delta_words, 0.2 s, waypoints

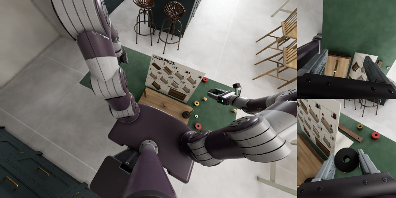R 456 636 295, -30 68 67, 91 0 41, 57. L -178 546 442, 0 100 0, 44 0 90, 92. Base. Camera 856, 0 93 36, 100 0 0

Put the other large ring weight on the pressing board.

R left 44 up 20 near 10 ccw 7 tipleft 1 close 10 L right 0 B500500500
